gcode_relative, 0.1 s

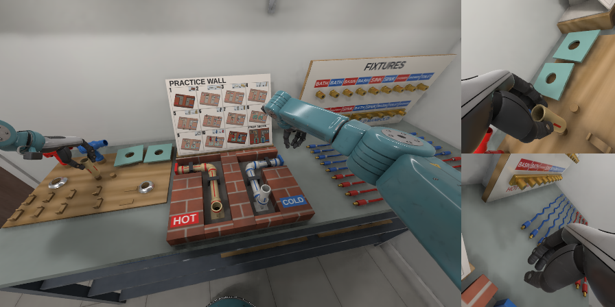R 646 -252 98, -1 -3 -100, 28 -96 2, 11, tips 16 34 124, 24 60 125, 7 60 125. L 536 517 109, 0 0 -100, -98 19 0, 21, tips 15 -28 124, 24 -64 126, 6 -64 125. Base. Head 0 43. Camera 155 0 508, 73 0 -68, 0 -100 0

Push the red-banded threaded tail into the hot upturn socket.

T1 G91 G1 X0.0 Y0.0 Z0.0 A0.0 B0.0 C0.0 S11.4
T2 G91 G1 X-6.9 Y-22.1 Z2.2 A0.1 B0.0 C-2.3 S5.7
